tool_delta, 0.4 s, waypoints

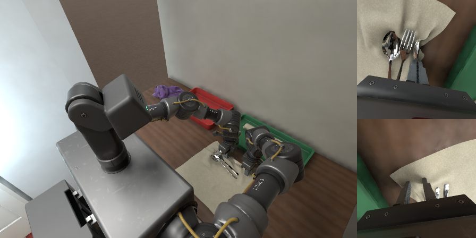R 291 922 539, 0 100 0, -73 0 -68, 30. L 197 915 644, 0 100 0, 78 0 63, 3. Base. Camera 1755, -6 68 73, 100 9 0

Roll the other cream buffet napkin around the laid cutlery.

R501500502499500500500 L512501490500500500501 B500500500
